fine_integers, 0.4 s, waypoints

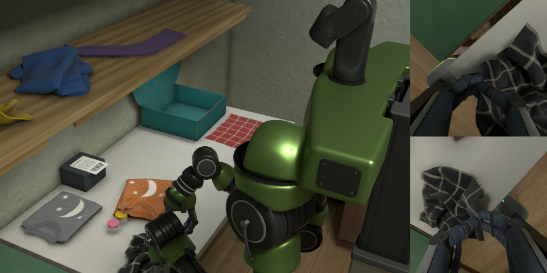R 429 -54 94, 0 0 -100, -70 -71 0, 0, tips 0 -7 142, 12 8 145, -12 9 145. L 418 76 32, 0 0 -100, 73 -68 0, 0, tips 0 4 141, 12 -2 143, -12 -7 145. Base. Camera -134 902 1040, 40 -77 -49, -88 -47 3
42900,-5396,9377,-29037,11955,-52,0,0,-685,14181,1152,824,14479,-1152,887,14490,41803,7622,3181,28799,12543,41,0,0,370,14124,1152,-195,14323,-1151,-748,14479,0,0,0

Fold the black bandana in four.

42894,-5397,9374,-29037,11956,-56,0,0,758,13436,1152,-433,13936,-1151,-487,13887,41802,7898,5366,28808,12546,34,0,0,-919,13413,1152,665,13893,-1151,649,13862,15,-20,0
